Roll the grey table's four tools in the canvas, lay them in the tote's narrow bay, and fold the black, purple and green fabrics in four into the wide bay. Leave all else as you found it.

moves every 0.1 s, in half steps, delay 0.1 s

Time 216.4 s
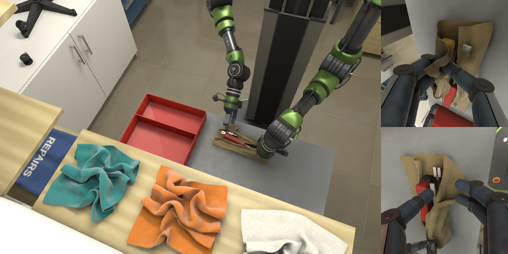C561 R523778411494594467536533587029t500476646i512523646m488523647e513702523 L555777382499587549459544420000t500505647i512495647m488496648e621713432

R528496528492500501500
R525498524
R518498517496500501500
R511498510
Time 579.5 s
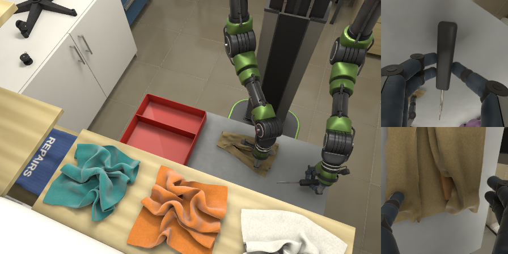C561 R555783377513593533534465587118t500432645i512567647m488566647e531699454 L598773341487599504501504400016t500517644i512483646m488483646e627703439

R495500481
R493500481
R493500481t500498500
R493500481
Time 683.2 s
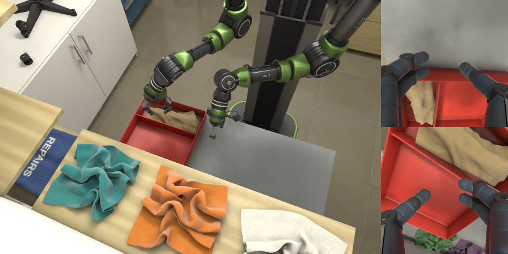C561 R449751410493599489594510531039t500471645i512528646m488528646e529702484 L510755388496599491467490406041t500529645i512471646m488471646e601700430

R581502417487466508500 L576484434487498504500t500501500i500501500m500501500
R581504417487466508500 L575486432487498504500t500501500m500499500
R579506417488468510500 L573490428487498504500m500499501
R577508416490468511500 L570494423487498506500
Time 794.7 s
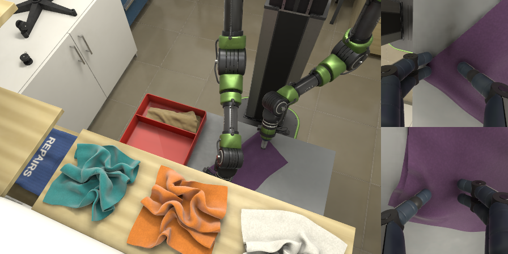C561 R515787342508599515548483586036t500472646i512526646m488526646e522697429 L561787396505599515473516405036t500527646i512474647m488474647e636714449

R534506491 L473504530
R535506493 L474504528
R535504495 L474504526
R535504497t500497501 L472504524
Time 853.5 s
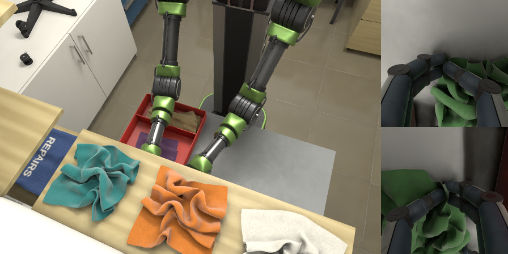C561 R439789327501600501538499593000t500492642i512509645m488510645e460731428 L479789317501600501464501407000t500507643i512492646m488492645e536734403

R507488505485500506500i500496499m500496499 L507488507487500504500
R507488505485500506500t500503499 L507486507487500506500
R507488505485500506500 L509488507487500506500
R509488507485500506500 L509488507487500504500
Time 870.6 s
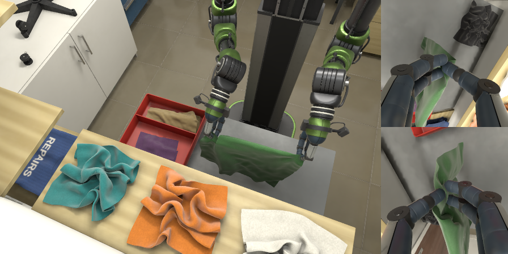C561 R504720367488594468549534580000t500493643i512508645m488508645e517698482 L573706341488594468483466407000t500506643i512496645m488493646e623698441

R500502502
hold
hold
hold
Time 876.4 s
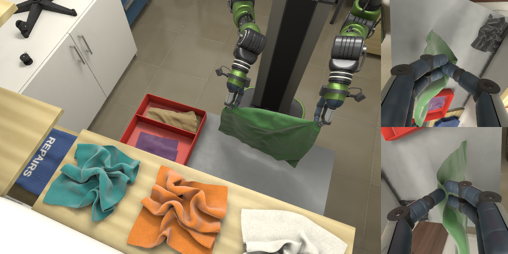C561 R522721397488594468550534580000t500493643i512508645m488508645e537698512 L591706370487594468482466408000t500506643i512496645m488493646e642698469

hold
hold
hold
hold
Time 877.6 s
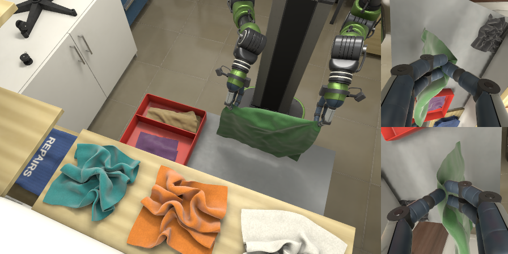C561 R522721397488594468550534580000t500493643i512508645m488508645e537698512 L591706370487594468482466408000t500506643i512496645m488493646e642698469

hold
hold
hold
hold
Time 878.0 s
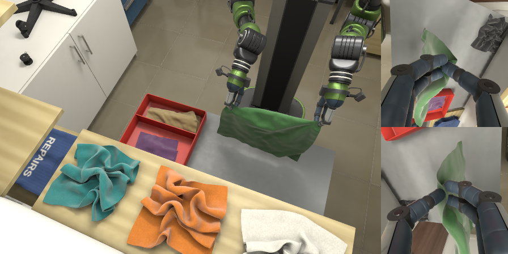C561 R522721397488594468550534580000t500493643i512508645m488508645e537698512 L591706370487594468482466408000t500506643i512496645m488493646e642698469

hold
hold
hold
hold
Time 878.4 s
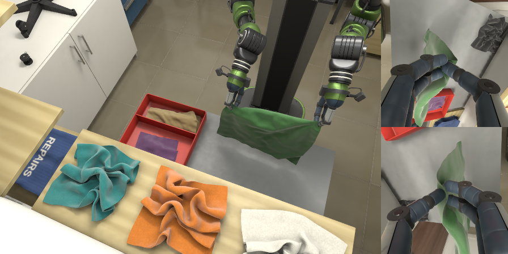C561 R522721397488594468550534580000t500493643i512508645m488508645e537698512 L591706370487594468482466408000t500506643i512496645m488493646e642698469

hold
hold
hold
hold
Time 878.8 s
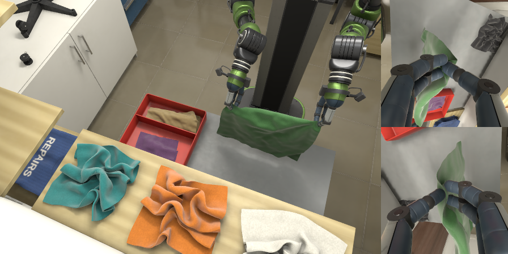C561 R522721397488594468550534580000t500493643i512508645m488508645e537698512 L591706370487594468482466408000t500506643i512496645m488493646e642698469

hold
hold
hold
hold
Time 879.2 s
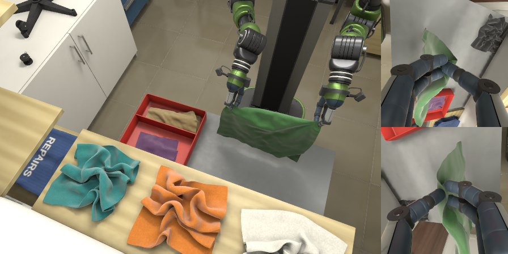C561 R522721397488594468550534580000t500493643i512508645m488508645e537698512 L591706370487594468482466408000t500506643i512496645m488493646e642698469

hold
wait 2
R503500508502500498500 L503500508502500498500
R506502517504500499500 L506500517504500499500
R508504527508500497500 L510502530508500497500
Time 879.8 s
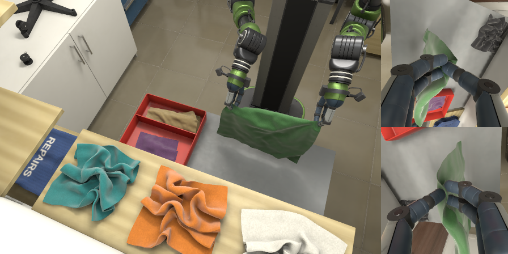C561 R522721397488594468550534580000t500493643i512508645m488508645e537698513 L591706370487594469482467407000t500506643i512496645m488493646e642698469

R511504536510500498500 L513502536510500498500
R512506540511500496500 L514504541511500496500
R512506540511500496500 L514504541511500496500
R512506540513500496500 L512504540513500496500
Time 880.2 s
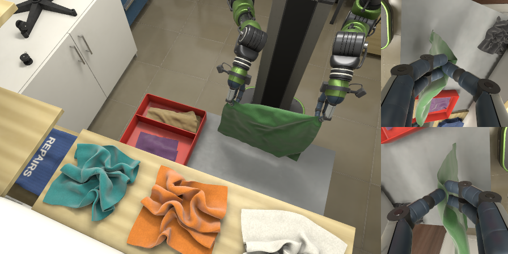C561 R524722403490596473551528581000t500493643i512508645m488508645e537698515 L593706375489596474481472406000t500506643i512496645m488493646e643698471

R512506540513500496500 L512506540513500496500
R512506540513500496500 L512504540513500496500
R512508540513500496500 L514504541511498494500
R512506540513500496500 L514504542513498494500
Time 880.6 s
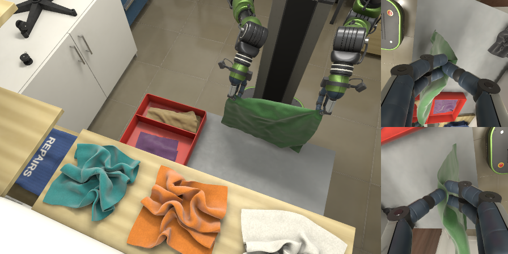C561 R526724410492598480551521583000t500493643i512508645m488508645e536697518 L596708382492598481481480404000t500506643i512496645m488493646e645698474

R512506540513500496500 L514504542513500496500
R512506540513500494500 L514504541513500496500
R512506540513500494500 L514506541511500496500
R512506540513500496500 L514506541511500496500t500497499
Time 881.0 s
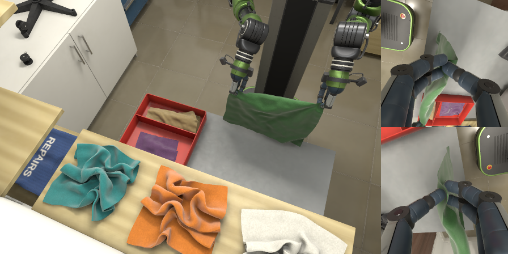C561 R528725417495599488552513585000t500493643i512508645m488508645e536697521 L598709389495599488481487403000t500506643i512496645m488493646e647697476

R511508538513500496500 L514506541513500496500
R511514538513500496500 L513510538515500494500
R511518534515498494500 L513516536515500494500
R511524532515498494500 L511520534515500494500
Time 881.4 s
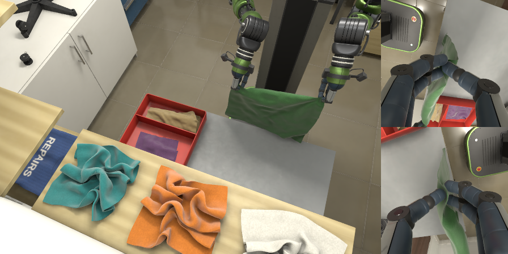C561 R530727423498600496552505585000t500493643i512508645m488508645e536696523 L601710396498600496480495402000t500505643i512496645m488493646e648697478

R510528528515500494500 L511524532515500494500
R510530526515500494500 L512526530515500494500
R509532524515500494500 L510530528515500494500
R507532519515500494500 L508532525515500494500
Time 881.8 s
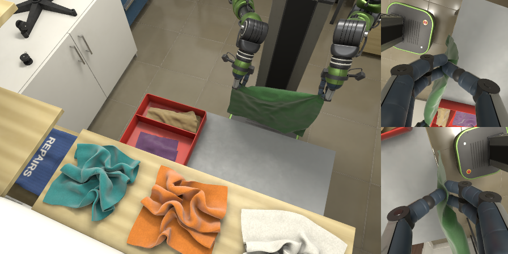C561 R533732429502600505552495585000t500493643i512508645m488508645e536696525 L603714402502600505480505402000t500505643i512496645m488493646e650696480

R506536517513500496500 L507534519513500496500
R503536507 L503536508
R498536498 L499536496
R494530485498500500500 L494528483498500500500
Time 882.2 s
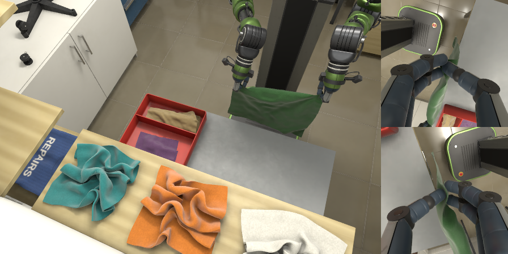C561 R534738431505599513551487585000t500493643i512508645m488508645e536696524 L604720406505599512481513403000t500505643i512496645m488493646e651696481

R490520474496500501500 L490518472496500501500
R487512466494500501500 L487510466493500503500
R487506464493500503500 L485504463493500503500
R487504464493500503500 L487504464493500503500
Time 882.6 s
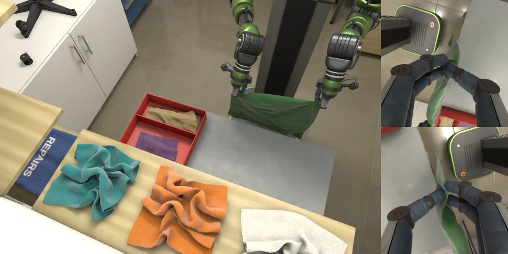C561 R532742427504599511551488585000t500493643i512508645m488508645e537697522 L603724401504599511481511403000t500505643i512496645m488493646e649697479

R487502464493500503500 L487502464493500503500
R488500472 L490502470494500501500
R491500478496500501500 L493500479496500501500
R496500489496500501500 L496498489
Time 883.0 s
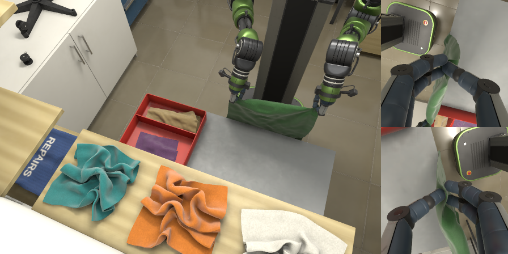C561 R529743421503600508551492585000t500493643i512508645m488508645e537697517 L600725395503600507480508402000t500505643i512496645m488493646e646697476

hold
hold
hold
hold
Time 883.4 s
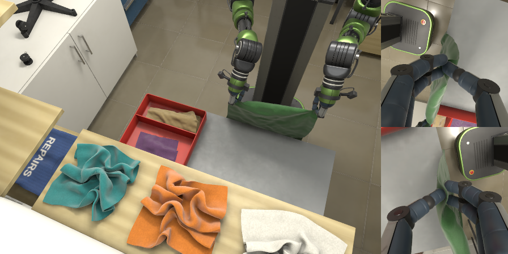C561 R529743419502600506552493585000t500493643i512508645m488508645e537697516 L599725393502600507480507402000t500505643i512496645m488493646e646697475

hold
hold
hold
hold
R500502498 L499504496498500500500
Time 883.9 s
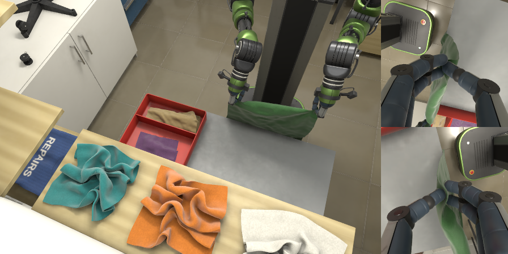C561 R529743419502600506552493585000t500493643i512508645m488508645e537697516 L599725393502600507480507402000t500505643i512496645m488493646e646697475

R497506492 L496510487
R494510485498500502500 L491516478496500501500
R491514478496500501500 L490520470493500503500
R491518476496498501500 L489522468493502503500
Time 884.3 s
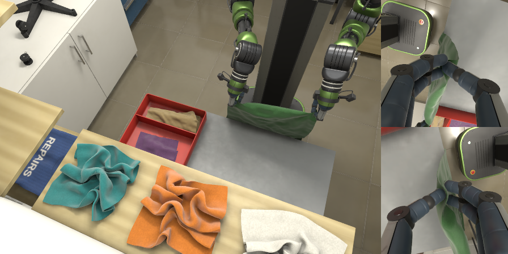C561 R528745417502600506551494586000t500493643i512508645m488508645e537698515 L598727390502600505480505402000t500505643i512496645m488493646e645698474

R491518476494498501500 L489524466493502503500
R491518478 L487524468493502503500
R491516478493500503500 L489526468493502503500
R491518478 L488526470494502501500
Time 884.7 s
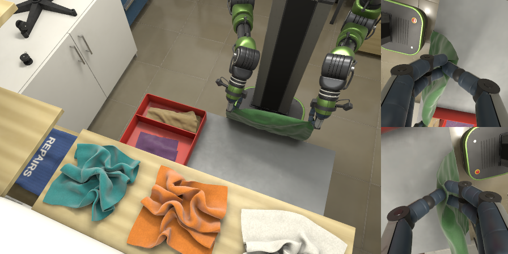C561 R526748413501600503551497586000t500493643i512508645m488508645e537698513 L596732384500600501479502402000t500505643i512496645m488493646e643698472

R491518476496498501500 L488528470494500501500
R493520477496498501500 L488530470493500503500
R493520479494498501500 L488530472493500503500
R493520479 L490530472493502503500
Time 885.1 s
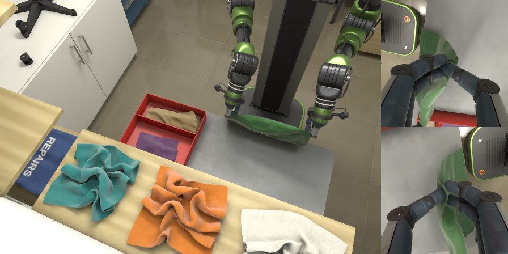C561 R525752408500600501550500587000t500493643i512508645m488508645e537698510 L594737378499600498479498402000t500505643i512496645m488493646e642698469

R491520480496500501500 L490530472494502501500
R491520478496500501500 L490530472494502501500
R493522481496500501500 L490532472493500503500
R493522481496500501500 L490532472493500503500
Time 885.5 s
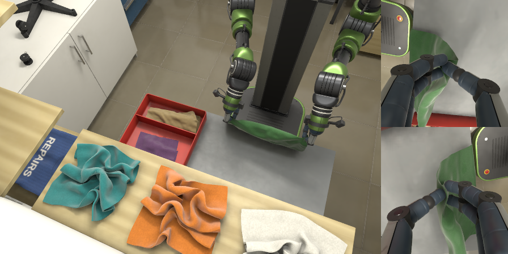C561 R523756404499600498550502587000t500493643i512508645m488508645e537698507 L591743373498600495478495403000t500505643i512496645m488493646e640698467

R493522481493500503500 L490530472493500503500
R493522481 L490530472494502501500
R493522481496498501500 L490530472494502501500
R493522481496498501500 L490532472493500503500
